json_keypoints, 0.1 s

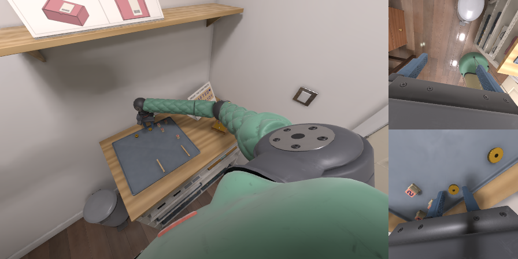R 837 -197 38, 0 0 -100, 53 85 -1, 40. L 523 506 283, 0 0 -100, 0 -100 0, 110. Base. Head -38 49. Camera 123 -44 782, 50 -41 -76, -62 -78 1
{"right": {"points": [837.2, -196.8, 158.0, 820.8, -222.9, 38.2, 852.7, -171.8, 37.8]}, "left": {"points": [523.1, 506.1, 403.5, 522.8, 441.1, 283.5, 522.7, 571.1, 283.5]}, "base": [0.0, 0.0, 0.000], "head": [-0.672, 0.862]}

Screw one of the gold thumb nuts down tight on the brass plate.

{"right": {"points": [837.4, -196.0, 142.3, 821.2, -222.2, 22.5, 853.2, -171.2, 22.2]}, "left": {"points": [523.0, 505.9, 403.6, 522.9, 441.0, 283.6, 522.8, 571.0, 283.7]}, "head": [-0.670, 0.862]}
